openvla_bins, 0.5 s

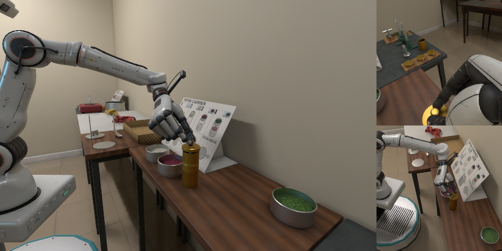R 4 47 615, 62 78 1, -31 25 -92, 3, tips 21 48 176, 23 81 178, 10 64 89, -14 60 80, -31 60 72. Camera 1145, 3 -97 -24

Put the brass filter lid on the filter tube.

128 138 131 128 127 128 0 128 128 128 128 128 128 128 128 128 128 128 128 128 128 128
